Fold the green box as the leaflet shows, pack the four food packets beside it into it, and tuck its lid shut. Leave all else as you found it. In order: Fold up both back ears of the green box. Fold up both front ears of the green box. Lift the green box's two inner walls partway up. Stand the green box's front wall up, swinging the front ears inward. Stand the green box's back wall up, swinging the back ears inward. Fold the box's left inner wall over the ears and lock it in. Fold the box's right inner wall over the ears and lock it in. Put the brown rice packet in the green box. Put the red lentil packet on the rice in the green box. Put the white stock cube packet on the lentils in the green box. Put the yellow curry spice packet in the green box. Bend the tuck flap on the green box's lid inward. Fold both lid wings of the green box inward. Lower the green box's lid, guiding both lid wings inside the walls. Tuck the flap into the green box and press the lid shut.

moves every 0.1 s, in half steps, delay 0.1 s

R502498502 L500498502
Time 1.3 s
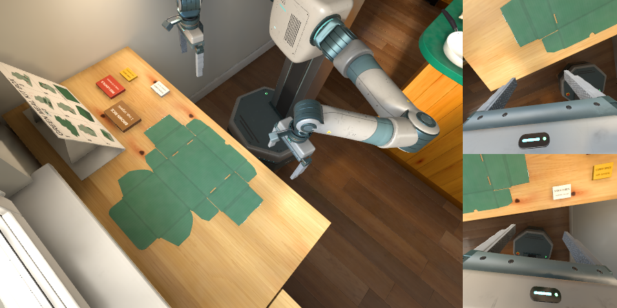C562 R479702453500600500451500587128e459645535 L563711353500600500451500587128e647657355

B502502502
B509508507
B517517514
R498502496 L500502496 B526526520
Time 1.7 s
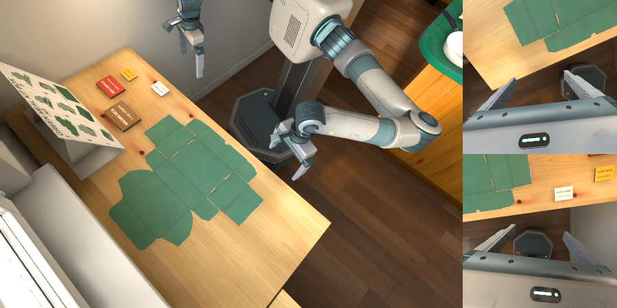C562 R479702449500600500450500587128e458645532 L564711350500600500450500587128e648657353

B533533526
B538539531
B542543535
B545546537
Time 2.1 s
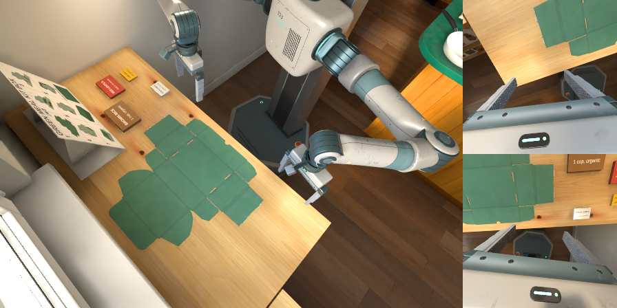C562 R479703417500600500443500582128e453645502 L573712326500600500443500582128e655657339

B546547539
B545546538
B543544536
B539540533
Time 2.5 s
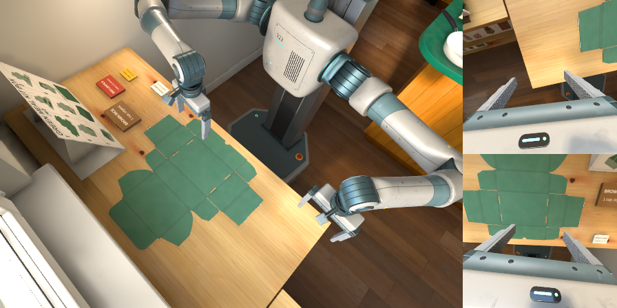C562 R485703377500600501434500575128e449645458 L588712297500600500434500575128e669657319

B534535529
B528528523
B520520517
B512511510
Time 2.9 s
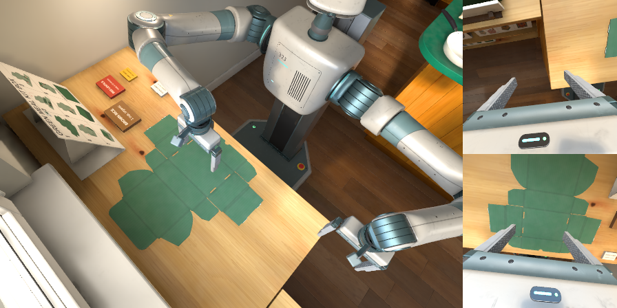C562 R492702349500600501428499570128e449645425 L601712277500600500428500570128e680657304

hold
hold
hold
hold
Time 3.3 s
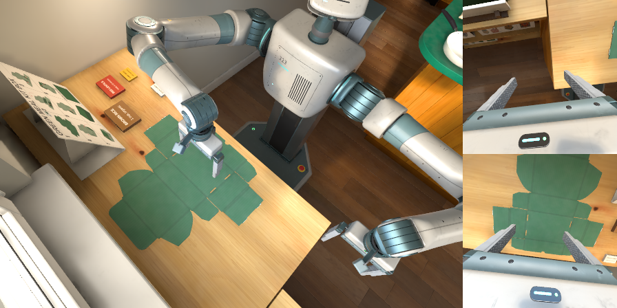C562 R493702346500600500428500569128e449645418 L603711276500600500428500569128e683657302

hold
hold
R502498504500502498500 L500496504
R510498504498502494500
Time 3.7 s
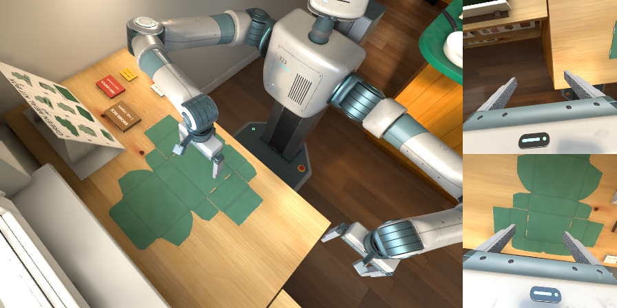C562 R493702345500600500428500569128e450645418 L603712275500600500428500569128e683657302

R520502503498506490500
R530504501496508484500e496510502
R542506499497512478500e494514504
R554504500497516472500e492518506
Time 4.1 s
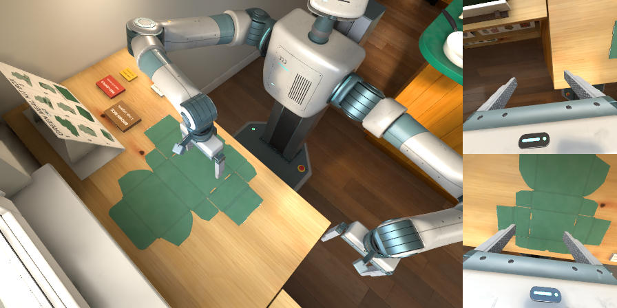C562 R496703345506600499430505571128e449646418 L603711275500600500428500569128e683657302

R564502500497518466500e490524506
R574498498499522458500e488530508
R582492496499526452500e486536510
R590484495502532446500e486536512
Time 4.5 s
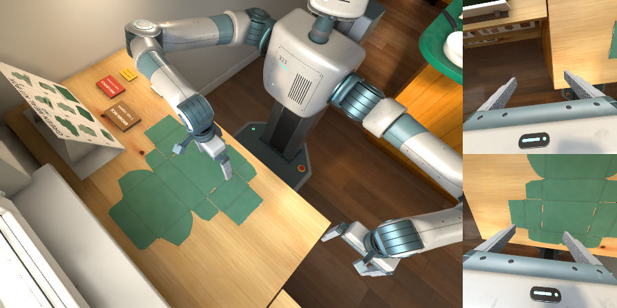C562 R507704345525597497440518578128e448649420 L603711275500600500428500569128e683657302

R596472493504536442500e484540516
R598460491508540436500e484544516
R596446489512544430500e481548519
R592432485518548425500e481550521
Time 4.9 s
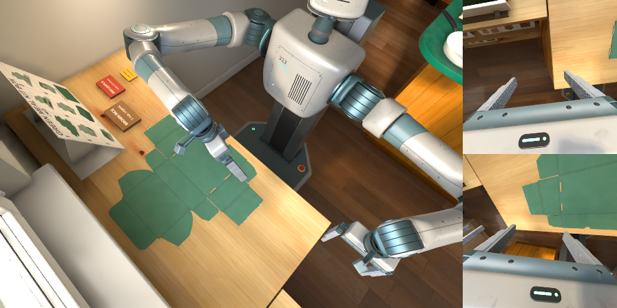C562 R522699343553584491466531589128e445654422 L603711275500600500428500569128e683657302

R585416480522552419500e481552523
R571402474529554415500e481558525
R555388468535556409500e481560529
R531380461541556405500e481568531
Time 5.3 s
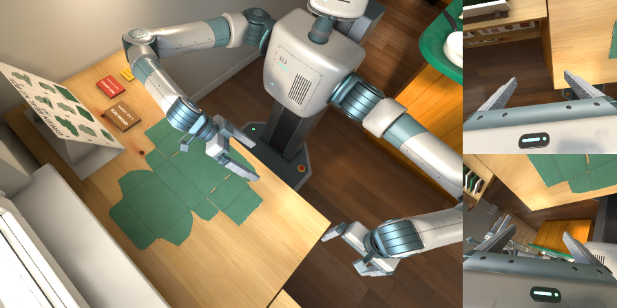C562 R536686339581556480506525597128e442662426 L603711275500600500428500569128e683657302

R505374454547558399500e481566535
R478374445553558396500
R448382440561556392500
R418394434565554390500
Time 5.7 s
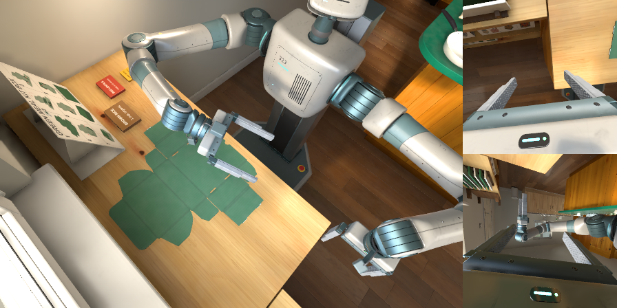C562 R537667331591515461541484590128e439671432 L603712275500600500428500569128e683657302

R392414429569552386500
R372438428571550386500
R368464428571548390500
R384484431569544400500
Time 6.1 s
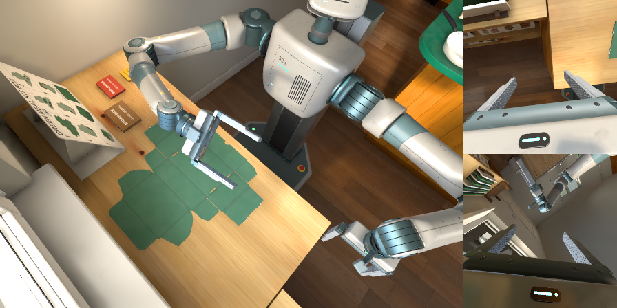C562 R520653319574483435535428559128e437681438 L603711275500600500428500569128e683657302

R410502433567540412500
R430518436562538420500
R440532442562538428500
R445544450562538430500
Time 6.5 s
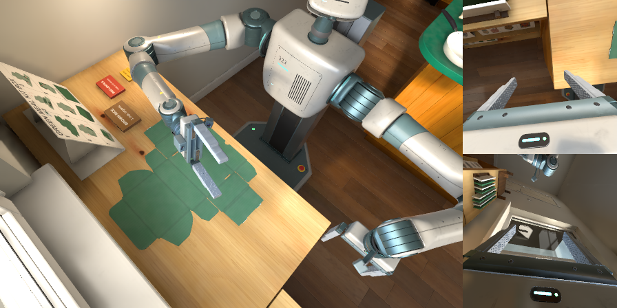C562 R506653308548481414500402522128e436682441 L603711275500600500428500569128e683658302

R449546462562538430500
R455544473560540428500
R462544483558542428500e509456468 Le498498498
R462550495558544428500e509454468
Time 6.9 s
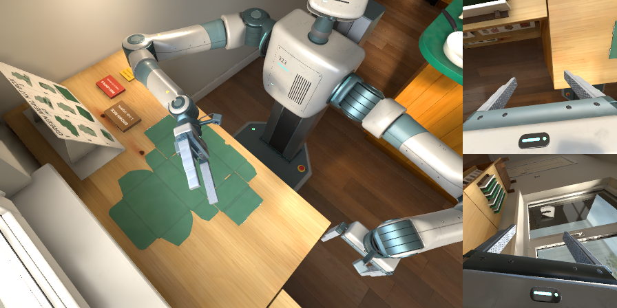C562 R496662300521502402457410489128e437676437 L603711275500600500428500569128e683657302

R450566511558548426500e507460478
R425592532560554422500e500480494
R402616555562560418500
R394634577562564416500
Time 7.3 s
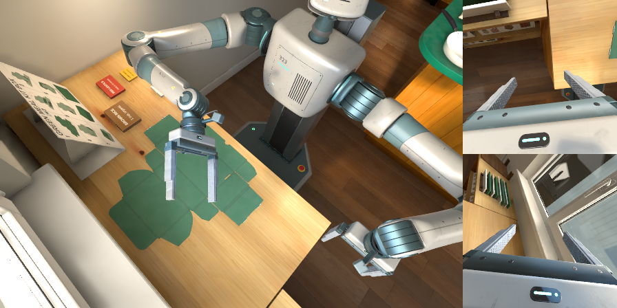C562 R488672302502526404424438481128e438672435 L603711275500600500428500569128e683657302

R403638597562566418500
R421636612562566424500e491524528
R438626622562564432500e493522524
R454614631560560440500e493522526
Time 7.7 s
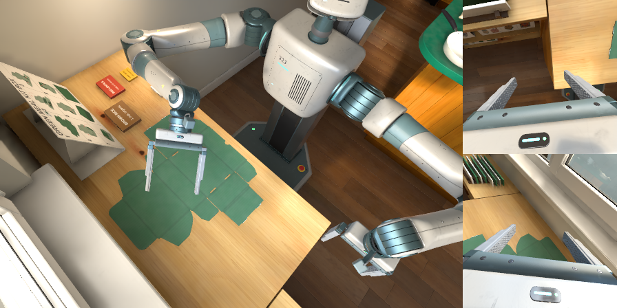C562 R473695317489560421401484501128e436674440 L603711275500600500428500569128e683657302

R468600635558556446500e495520522
R478586635555554452500e495518522
R488572634553548458500e495518522
R494558628551544465500e495516520
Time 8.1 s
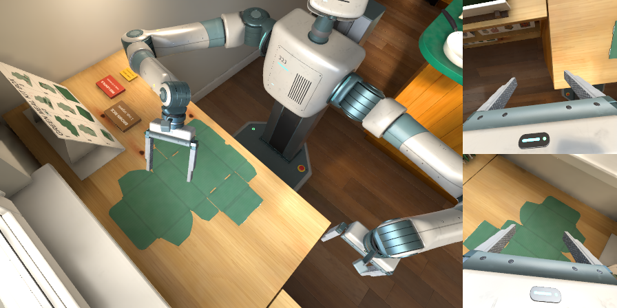C562 R467712338491585448405509531128e435678445 L603711275500600500428500569128e683658302

R498546622547538469500e498512516
R503534612545534475500e498516514
R503526602541530479500e498514514
R505518590535524483500e500510508
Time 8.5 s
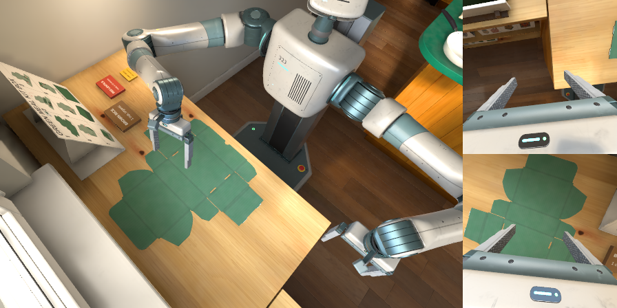C562 R467719358497596473417513554128e434681449 L603711275500600500428500569128e683658302

R504512578530520485500e498506512
R504508566526516489500e498508510
R502504554520514491500e500510506
R503502542516510494500
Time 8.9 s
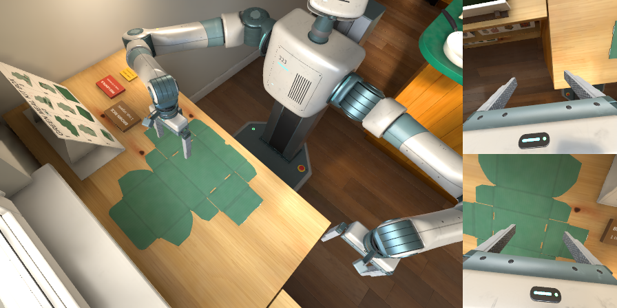C562 R468722371504599491426509566128e433682451 L603711275500600500428500569128e683658302

R501500528510506496500
R502498516
hold
hold
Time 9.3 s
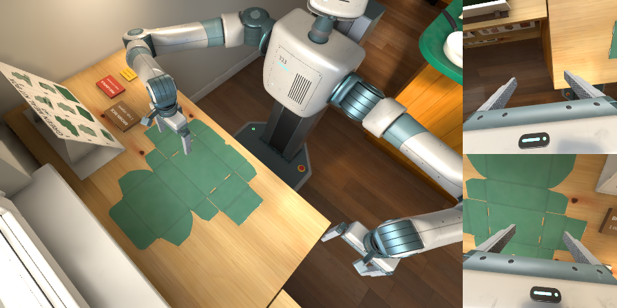C562 R468722375505600495428507569128e433683452 L603711275500600500428500569128e683657302

R500498504
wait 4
R500498504
hold
hold
R500498504
hold
hold
L500496502
R500492502e500494496 L500490502e496488498
R500480502e500482496 L500478502e496478498
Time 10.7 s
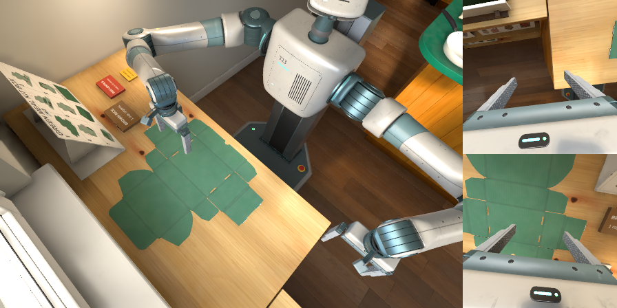C562 R468722375505600495427507568128e433682452 L603711275500600500428500569128e683657302

R500464502e500468496 L500464504e496464498
R500452504e500456496 L500452504e496454498
R502442504e500450496 L500442504e496448498
R500442504e500450496 L500440502e494448496
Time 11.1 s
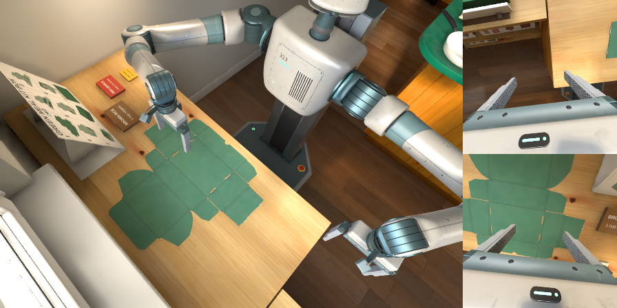C562 R468717375505600495427507568128e433678452 L603707275500600500428500569128e683653302

R500442502e500448496 L500440502e496446498
R500450502e500452496 L500448502e496450498
R500456502e500458496 L500456504e498454498
R500454504e500456498 L500454504e496454498
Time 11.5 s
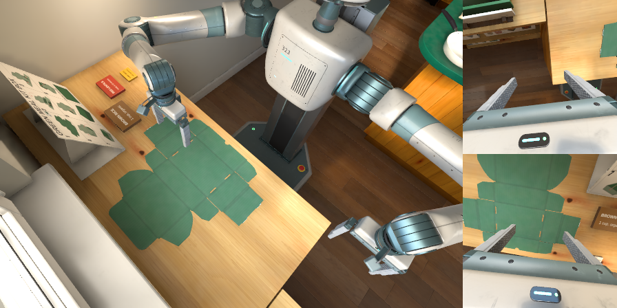C562 R468708375505600495427507568128e433670452 L603698275500600500428500569128e682645302

R500456504e500458498 L500454504e496458496
R500454504e500456498 L500452502e496454496
R500450502e502452496 L500448502e496448498
R500448502e500450496 L500448502e496446498
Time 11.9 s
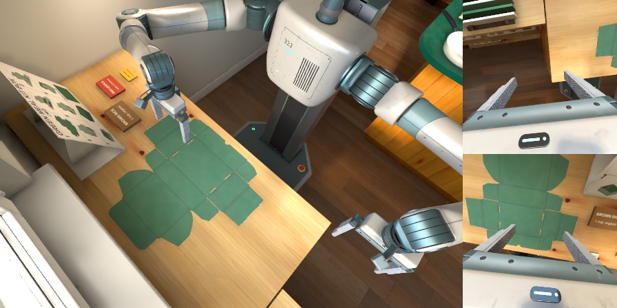C562 R468701375505600495427507568128e433663452 L603690275500600500428500569128e682638302

R502452502e500454496 L500450504e496450498
R502454504e500456496 L500452504e498452498
R500454504e500456498 L500452504e496452498
R500454504e500456498 L500452502e496456496
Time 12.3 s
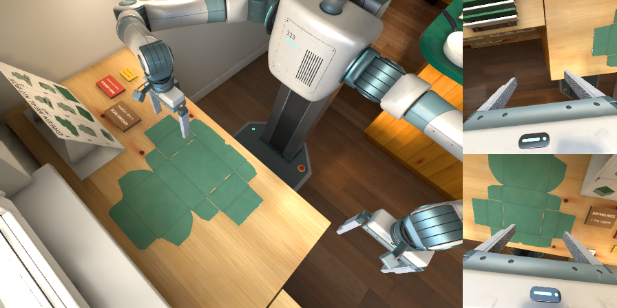C562 R468693375505600495427507568128e433655452 L603683275500600500428500569128e682630302

R500452502e500454498 L500452502e494450496
R500448502e502450496 L500448502e496448498
R500448502e500450496 L500446504e496446498
R500452504e500454498 L500450504e496450498
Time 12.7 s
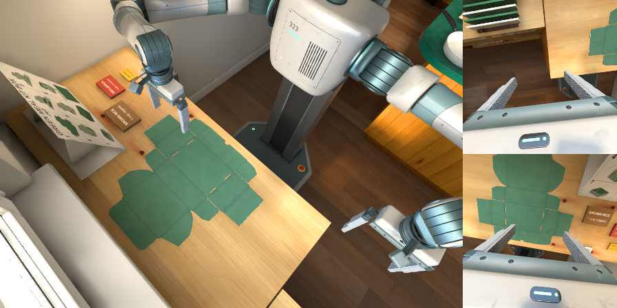C562 R468685375505600495427507568128e433647452 L603675275500600500428500569128e682622302

R500454504e500456498 L500452504e496452498
R500456504e500458498 L500456502e496454498
R500460502e502462498 L500460502e496458498
R500470502e502466498 L500468504e498460498
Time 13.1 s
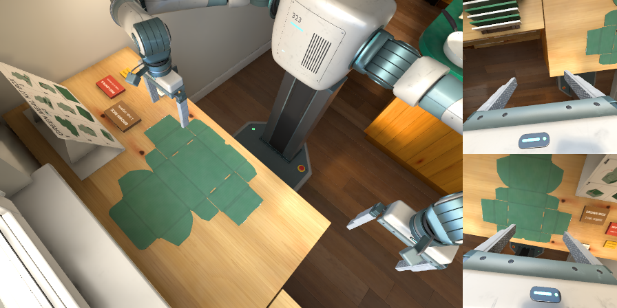C562 R468678375505600495427507568128e433639452 L603667275500600500428500569128e682614302

hold
hold
hold
R500496504
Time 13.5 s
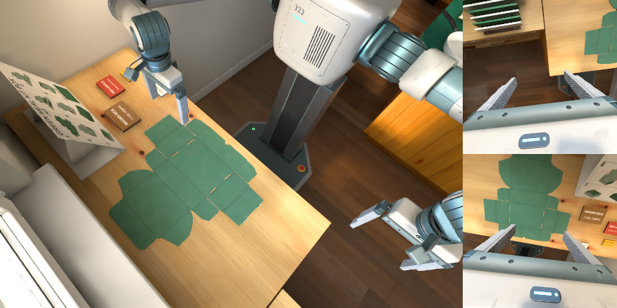C562 R468675375505600495427507568128e433635452 L603664275500600500428500569128e683610302

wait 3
L500496502
L498496500
L492496496498500498500
L486496494496500496500
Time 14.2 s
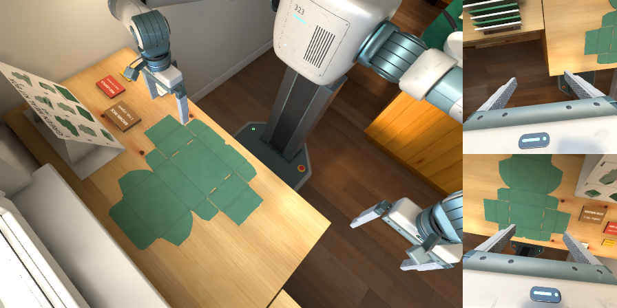C562 R468674375505600495427507568128e433635452 L603664275500600500428500569128e683609302

L478498489492500494500
L470498485490502494500e457490477
L461498481490502494500e449492472
L453500479490502492500e439494468
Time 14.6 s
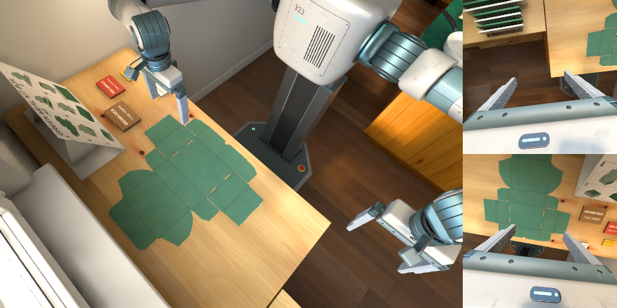C562 R468674375505600495427507568128e433635452 L600664273503600497428504569128e679607300

L441504478488502492500e429492466
L431508478486504492500e419496464
L419514482486504494500e407504461
L406520485486506494500e401510461
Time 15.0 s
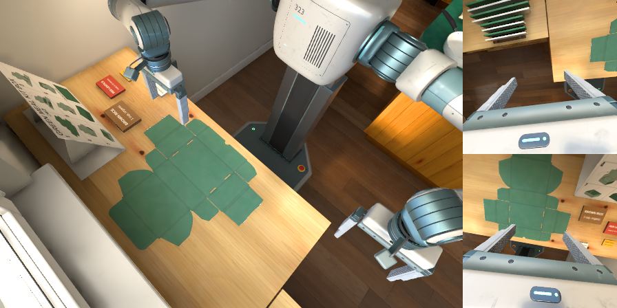C562 R468674375505600495427507568128e433635452 L591665269508599491429512570128e668606294

L396528491488506496500e391522461
L386536499488506498500e383532463
L378546508490508500500e379546466
L373556518492508502500e379554472
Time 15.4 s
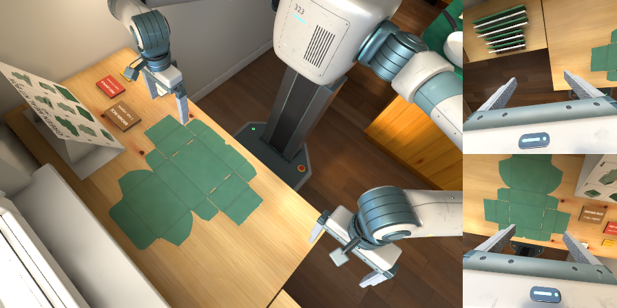C562 R468674375505600495427507568128e433635452 L575669266511598484432519571128e652609288

L369564530496508504500e377566478
L367570542498506506500e376578484
Re500500500 L366578554500506506500e376590492
L370584564504504508500e382598501
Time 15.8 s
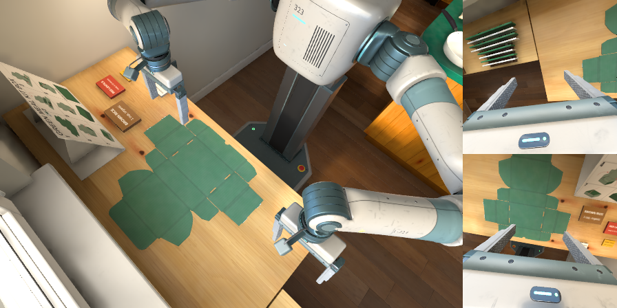C562 R468674375505600495427507568128e433635452 L553679270509598481435520573128e632619284

L374590572506502510500e386608511
L380590581508500510500e395612519
L389590587510500510500e403612527
L399588593512498510500e411614535
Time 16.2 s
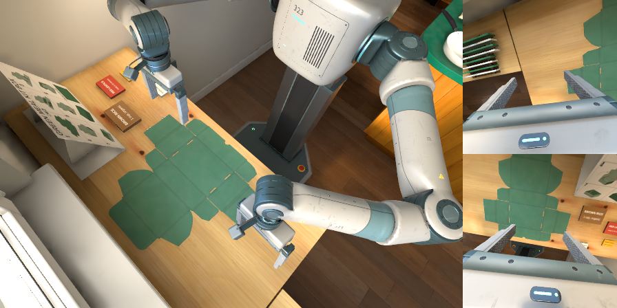C562 R467674375505600495427507568128e433635452 L530695282505599484435515574128e609639286

L409586593514496510500e421614542
L419580594516494510500e431610546
L429576590516494508500e439602548
L439568586514494508500e447592548
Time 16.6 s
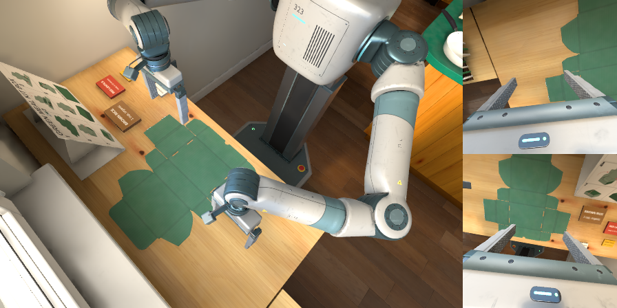C562 R468674375505600495427507568128e433635452 L516708295500600491433507574128e600653291

L450562581514494506500e455584549
L460554573512492506500e463574545
L468544561512494504500e471562541
L474536551510494504500e475550535
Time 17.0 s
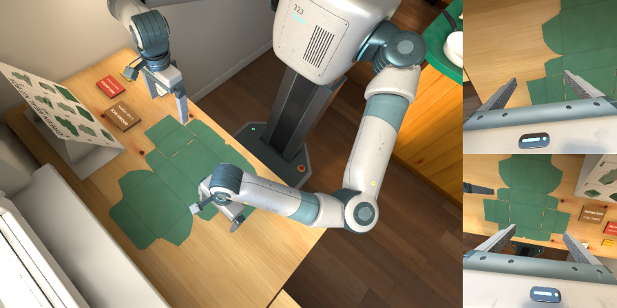C562 R467674375505600495427507568128e433635452 L506720310497600500430498571128e591670300

L481526539508496502500e481538529
L489518528506496502500
L493510518
hold
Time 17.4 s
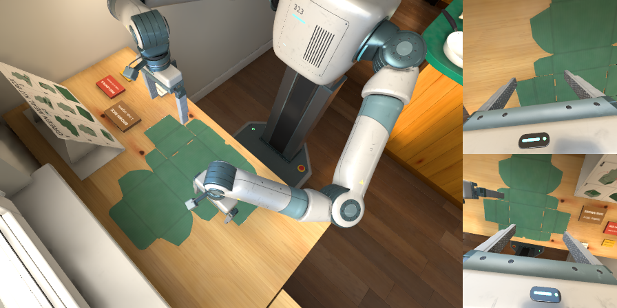C562 R467674375505600495427507568128e433635452 L503724315496600504428494569128e589674303

hold
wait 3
L504496500
L504494502
hold
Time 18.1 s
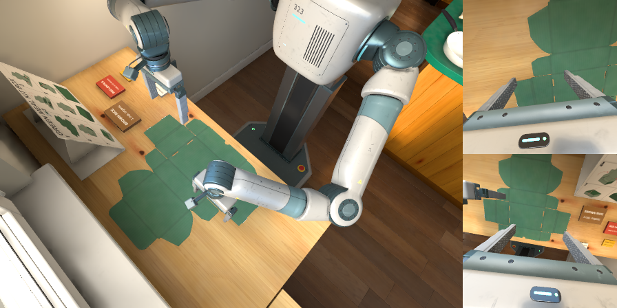C562 R467674375505600495427507568128e433635453 L503725316495600505428493569128e589675304

hold
hold
R492530500e498498510 L502506500
R480566497500502500488e497510520 L502514500500500500491
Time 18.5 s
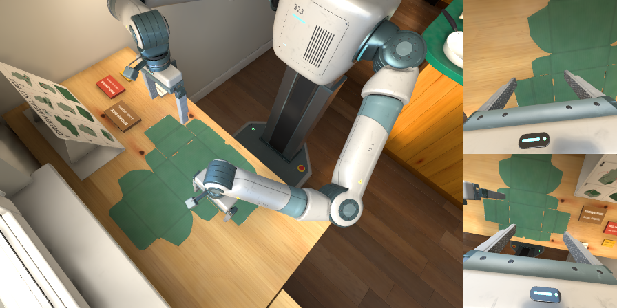C562 R467674375505600495427507568128e433635453 L503724317495600505428493569128e589675304

R470600495 L502524500
R464616493500502500473 L500528502500500500481
R462624493 L500534502
R462626495500500502485 L500538502500502500482
